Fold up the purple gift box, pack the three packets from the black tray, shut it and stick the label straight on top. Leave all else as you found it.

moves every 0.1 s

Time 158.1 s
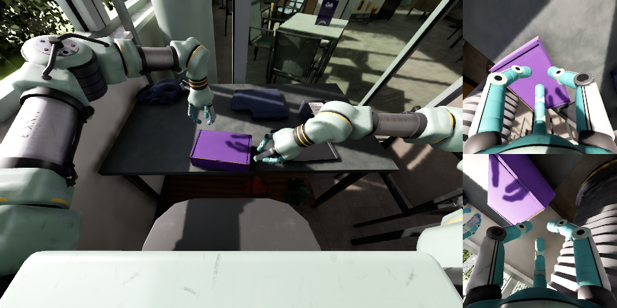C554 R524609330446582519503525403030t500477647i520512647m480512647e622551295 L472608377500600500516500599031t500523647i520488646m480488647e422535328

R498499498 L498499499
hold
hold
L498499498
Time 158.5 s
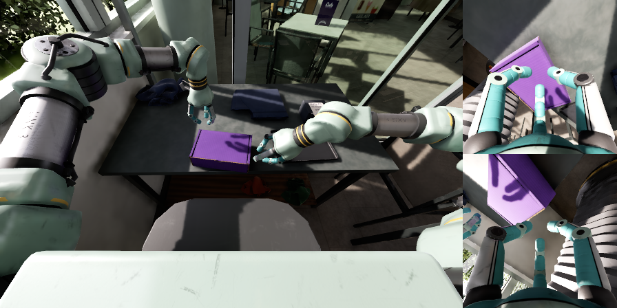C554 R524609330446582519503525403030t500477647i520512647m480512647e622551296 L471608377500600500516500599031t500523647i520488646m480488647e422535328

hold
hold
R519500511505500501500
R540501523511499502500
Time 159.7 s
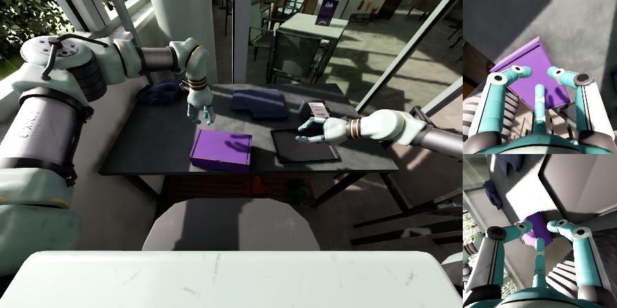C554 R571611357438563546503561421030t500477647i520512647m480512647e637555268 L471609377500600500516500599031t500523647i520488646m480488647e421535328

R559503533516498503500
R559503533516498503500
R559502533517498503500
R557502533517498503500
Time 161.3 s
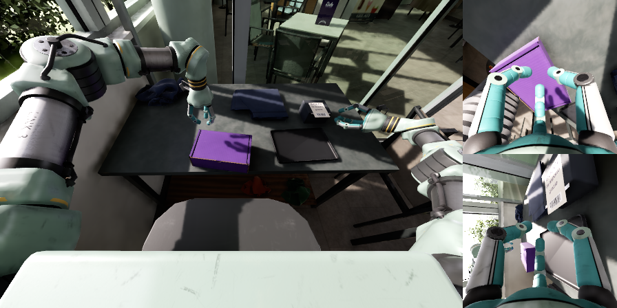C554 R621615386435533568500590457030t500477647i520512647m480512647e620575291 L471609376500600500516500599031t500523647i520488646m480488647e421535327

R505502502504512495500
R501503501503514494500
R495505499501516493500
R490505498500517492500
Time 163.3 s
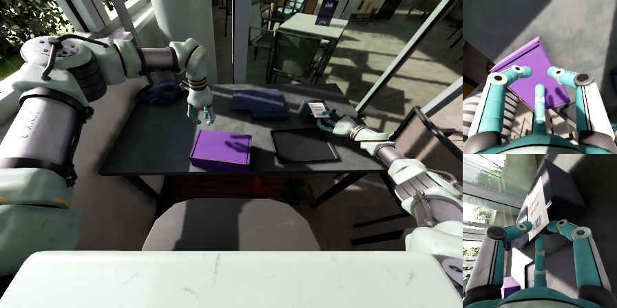C554 R615631401463528588500595469030t500477647i520512647m480512647e618589285 L471609377500600500516500599031t500523647i520488646m480488647e421535328

R497499504
hold
Rt500504500i497498500m504498500
Rt500505500i496497500m505497500
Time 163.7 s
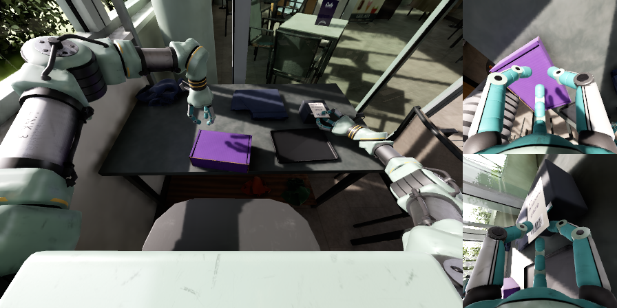C554 R615631402463528588500595469026t500479647i519511647m482511647e616590286 L471609377500600500516500599031t500523647i520488646m480488647e421535328

Rt500505500i495497500m505497500
Rt500505500i495497500m505497500
R499497498t500505500i495497500m505497500
Rt500505500i495497500m506497500
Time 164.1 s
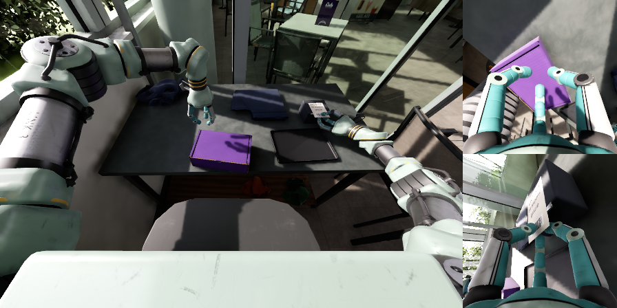C554 R615631402463528588500595469013t500486647i513507647m488507647e616590286 L471609377500600500516500599031t500523647i520488646m480488647e421535328

Rt500505500i495497500m506497500
Rt500505500i495497500m506496499
Rt500500499i495497499m506496499
Ri495497499
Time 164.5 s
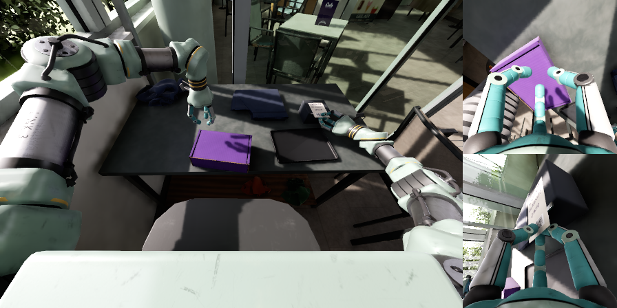C554 R615631402463528588500595469003t500488647i507504647m493504648e616590286 L471609377500600500516500599031t500523647i520488646m480488647e421535328

Rt500505498i496498498m505497497
Rt500511496i491495494m510494493
Rt500515493i485492489m516491488
Rt500514493i485492489m517490488
hold
R499498498
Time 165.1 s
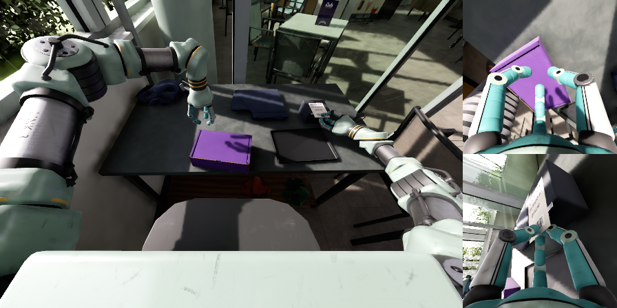C554 R615631402463528588500595470000t500491646i505502645m494503646e616590286 L471609377500600500516500599031t500523647i520488646m480488647e421535328

R499497498
R499496498
R499495498
R499494498
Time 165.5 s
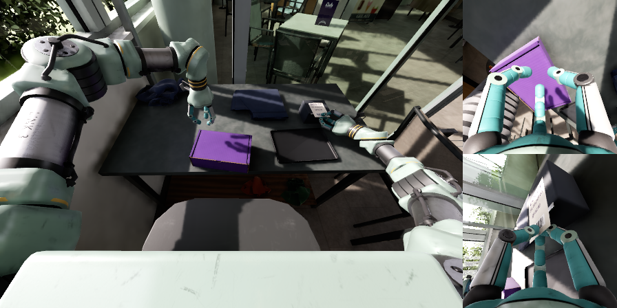C554 R615630402463528588500595470000t500491646i505503645m494503646e617589286 L471609377500600500516500599031t500523647i520488646m480488647e421535328

R499494498
R499494498m516491489
hold
hold
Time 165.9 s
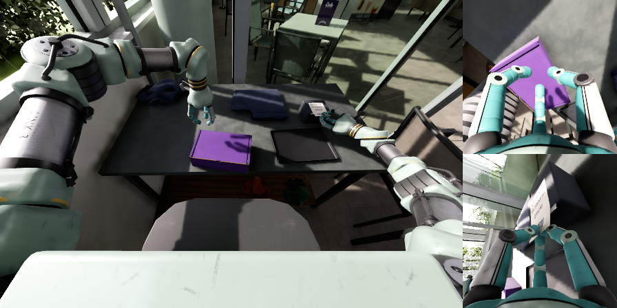C554 R615629402463528588500595469000t500491646i505503645m494503646e617589286 L471609377500600500516500599031t500523647i520488646m480488647e421535328

R499497497
hold
hold
R499490493497500500500 L517504500
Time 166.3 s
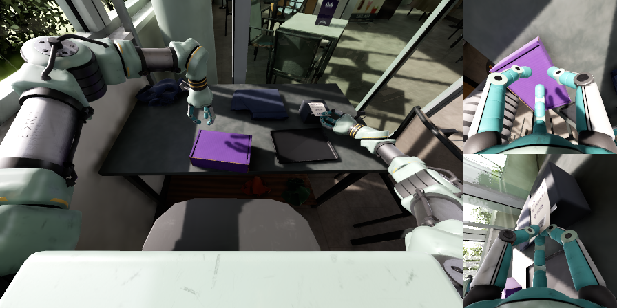C554 R615629402463528588500595469000t500491646i505503645m494503646e617589285 L471609377500600500516500599031t500523647i520488646m480488647e421535328

R499483489494500500500 L533509502500501500500
R499474483493500500500 L536510502
R499472481494500500500 L523506501
R498467481495500500500 L508502500
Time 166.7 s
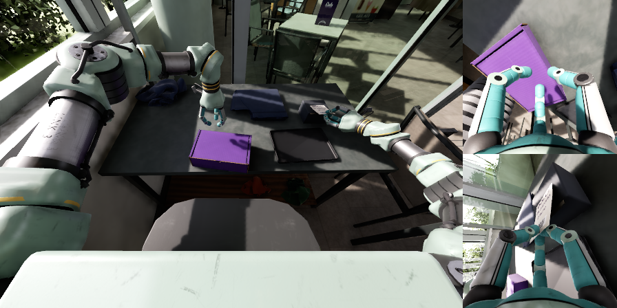C554 R615621397463535586499592462000t500491646i505502645m494503646e624581280 L481612378499600500517500599031t500523647i520488646m480488647e430538330

R495464483 L501500499
R487463486498500500500
R478467488
R470478489500501500500
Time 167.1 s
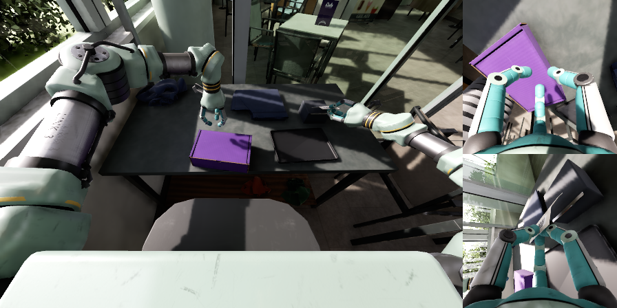C554 R610610393463537585499591460000t500491646i505502645m494503646e632570274 L482612378500600500517500599031t500523647i520488646m480488647e431538330

R466489488
R462497486500501500500
R461498486
R461497485500501500500
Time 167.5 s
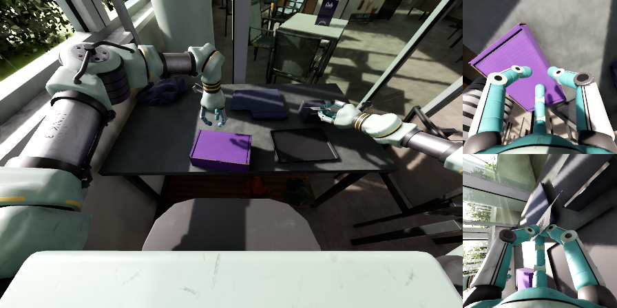C554 R597608389465537586499592460000t500491646i505502645m494503646e634562273 L482612378500600500517500599031t500523647i520488646m480488647e431538330

R462498485
R462499485500502500500e495475516
R462500485e493482517
R451500481499502500500e491485520
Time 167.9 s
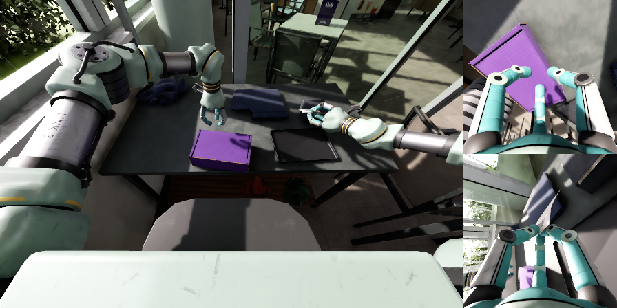C554 R584608384466537587498592460000t500491646i505502645m494503646e633552277 L482612378500600500517500599031t500523647i520488646m480488647e431538330

R439499477499502500500e487489525
R429500473499502499500e484499528
R426500472500503499500e479505534
R425500471500503500500e473511539
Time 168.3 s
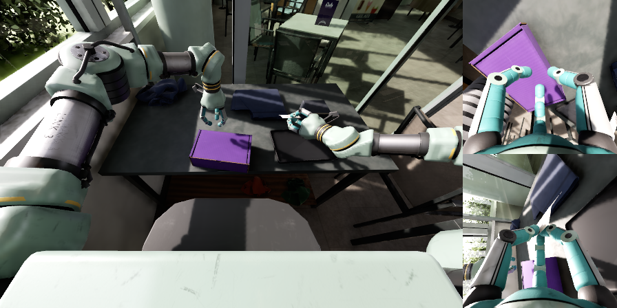C554 R560609375469538587497591460000t500491646i505502645m495503646e628550286 L482612378500600500517500599031t500523647i520488646m480488647e432538330

R425499472500503500500e465513545
R426499472500503500500e459518547
R426499473e451522548
R426500472501503500500e444527548
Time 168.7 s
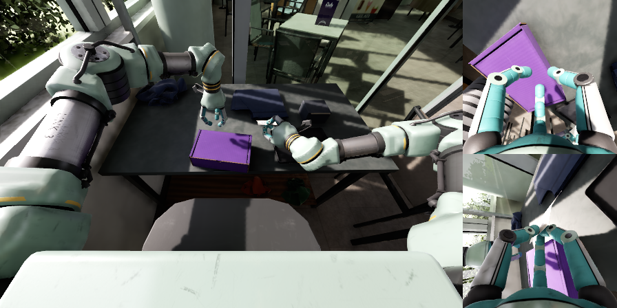C554 R533609366472538588496591459000t500491646i505502645m495503646e615556303 L482612378500600500517500599031t500523647i520488646m480488647e432538330

R426499472501503500500
R426499472501503500500
R426498472500503500500
R427498473500503500500e421544523
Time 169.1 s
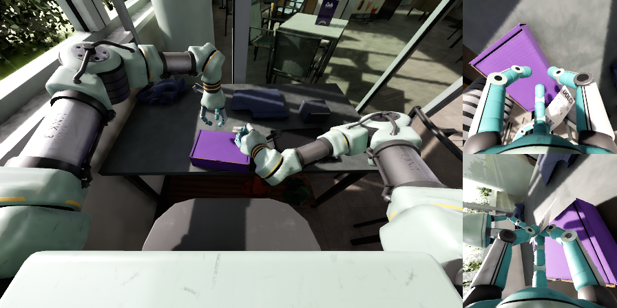C554 R507609357475538589494591459000t500491646i505502645m495503646e592569317 L482612378500600500517500599031t500523647i520488646m480488647e432538330

R429499473501503500500e420543515
R445499479
R465498486501502500500
R485498493
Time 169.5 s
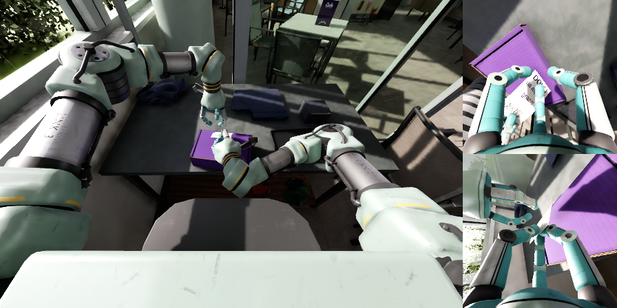C554 R489609350477537590493591460000t500491646i505502645m495503646e569583321 L483612378500600500517500599031t500523647i520488646m480488647e433538330

hold
hold
hold
hold
hold
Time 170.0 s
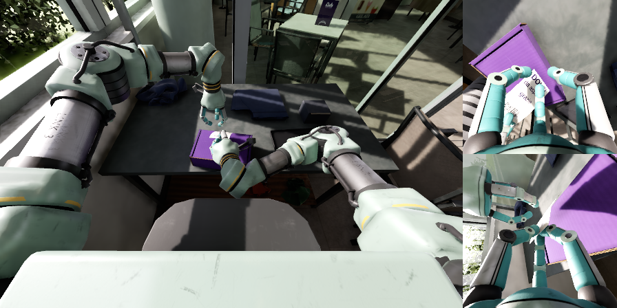C554 R488609350477537590493591460000t500491646i505502645m495503646e566584321 L482612378500600500517500599031t500523647i520488646m480488647e432538330

hold
hold
R501498499 L501498498
hold
R501499499
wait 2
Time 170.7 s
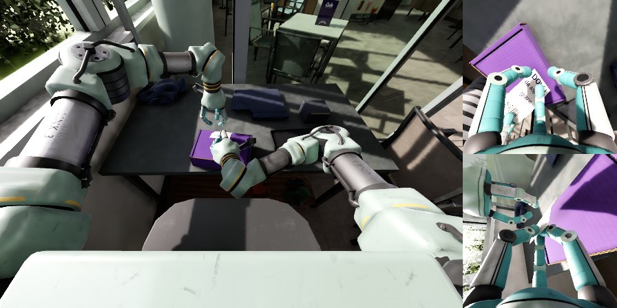C554 R488609350477537590493592460000t500491646i505502645m495503646e567584321 L483612378500600500517500599031t500523647i520488646m480488647e432538330

R499510498 L505502492
R498520497 L510506486
R498526496 L514508481
R498524495500501500500 L515509480
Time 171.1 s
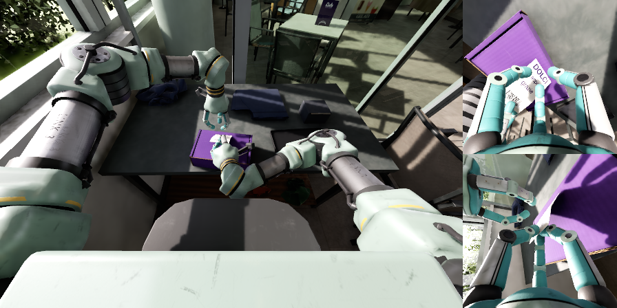C554 R488616350478537590493592460000t500491646i505502645m495503646e566587320 L486614373500600500517500599031t500523647i520488646m480488647e432539330

R499521494 L514509480500501500500
R499518494e496505498 L513511481
R499512495e498501500 L509514483
L505518486
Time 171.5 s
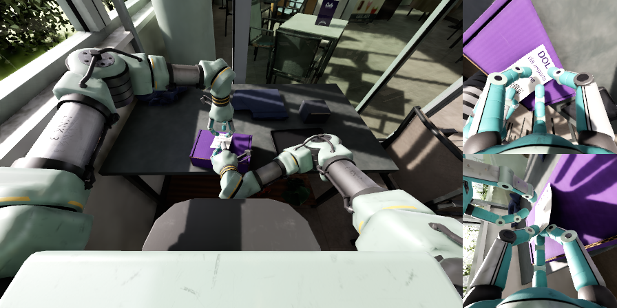C554 R487623348478537590492592460000t500491646i505502645m495503646e565590318 L490619367500600500518500598031t500523647i520488646m480488647e433541331

L501519489
L500519492
L499516496
L499514497
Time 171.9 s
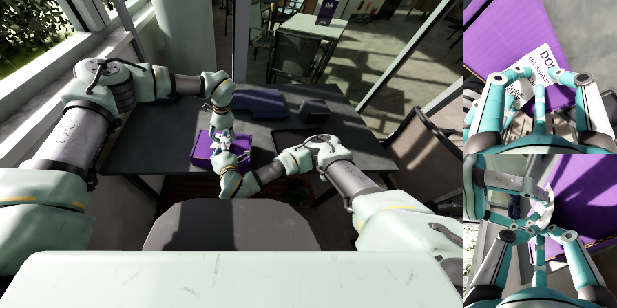C554 R487623348478538590492591460000t500491646i505504645m495503646e565590318 L490625365500600500518500598030t500523647i520488646m481489646e432545331

L499510498
L499509498m498499501
hold
Ri486490490 L499508499i501499502
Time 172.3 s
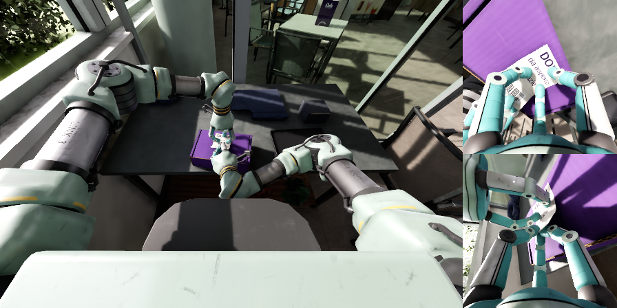C554 R487623349478538590492591460000t500491646i505505645m495504646e565590319 L490626365500600500518500598029t500523647i520489645m481489645e432546331

Lm497498502
Lm497498503
R500497499 Li502499503
Rt500509495i489492493m512492492
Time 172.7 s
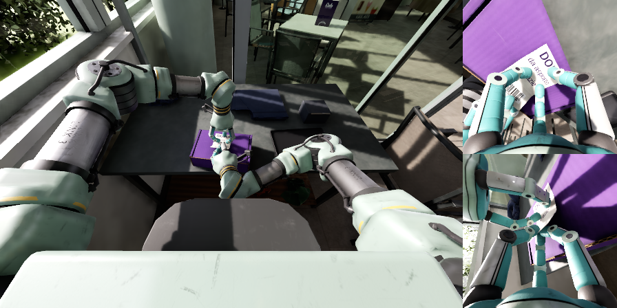C554 R487623349478538590492591460000t500491646i505505646m495504646e565590319 L490626366500600499518501598029t500523647i519488646m481489646e433546331

Rt500503499i496497498m504497498 Lm496498503
Rt500499500i501500500m499500500
Rt500498500i502500500m498500500 Lm495498503
Rt500497499i502499499m498501499 Lt500501500i503500502
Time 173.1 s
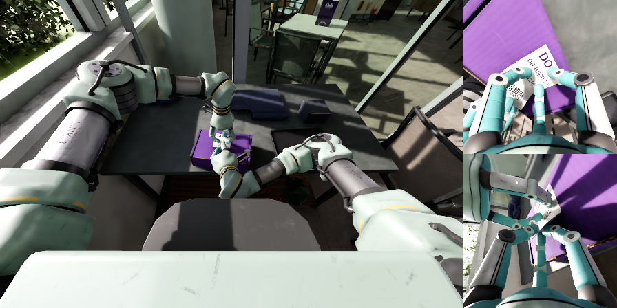C554 R487623349478537590492591460006t500489647i508509647m493506647e565590319 L490626366500600500518500598029t500522646i519487647m481488647e433546331

Rt500496499i503499498m497501499 Li504501502
L499507497500500500500m495499502
Rt500499500i502499499m496502500 Lt500501501m494498502
Ri502500500m497501500
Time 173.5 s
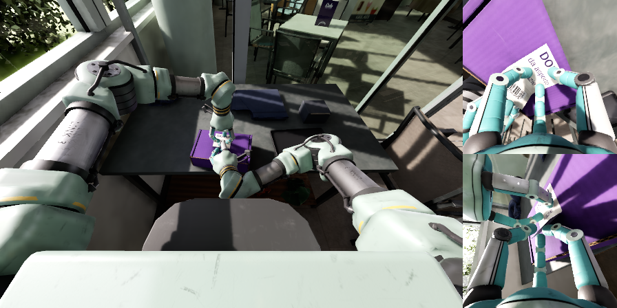C554 R487622349478537590492592461011t500486646i510508645m489507646e565590319 L490626366500600501518499598029t500523646i519488647m481489647e432546331

Ri502500501 Li505500501
Rt500499500 Lm494498501
Ri502500501m499500500
Lt500502501i505500501
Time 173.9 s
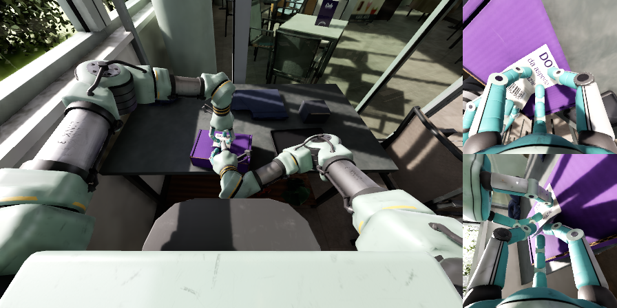C554 R487623349478537590492592460013t500485646i512508646m488508646e565590319 L490626366500600501518499598031t500523646i520488647m479488647e432546331

hold
hold
R500499497
R499499493
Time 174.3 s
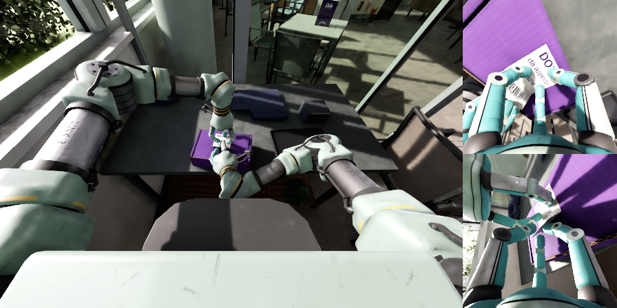C554 R487623348478537590492592460014t500485646i512508646m488508646e565590319 L490626366500600501518499598032t500523646i521488647m478488647e432546331

R498498490 Lm497499501
R498498488 Lt500503501
R499498486
R501497482t500495500i505502500m495502500 Lm498499501
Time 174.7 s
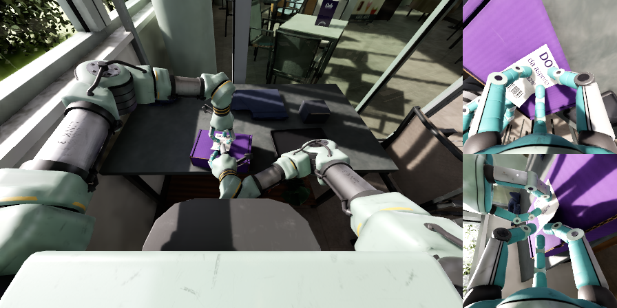C554 R487622344478537590492592460014t500485646i513508646m487508646e564594317 L490626366500600501518499598032t500523646i521489647m478488647e432546331

R507495478500498501500t500487500i512506500m488506500 L499506498
R516493477500494502500t500480500i518510500m482510500 L499503498
R534492485501487505500t500476500i522513500m478513500e548464509 L499495496t500503502
R550491495502480509500e573428514 L499485493i503499501m499499501
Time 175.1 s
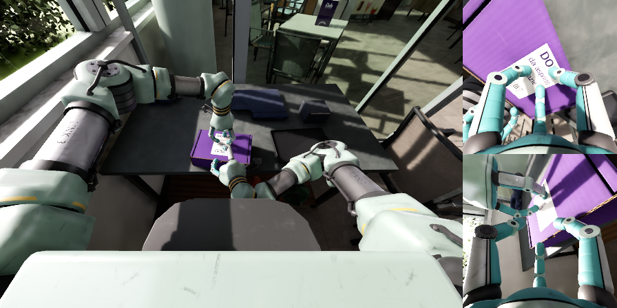C554 R494620337468535588493592460061t500461646i533519647m467519647e571594315 L490625365500600500518500598036t500525647i523489648m477487647e432546331

R559491502502477511500e584410508 L498482486i500499500m501500500
R558491504502476510500t500497500i504502500m496502500 L497485478t500499499i497500499m502501499
R553492504501477509500e579431474 L495492471t500498499m502501499
R547493504501479508500e572451462 L495497474t500498499
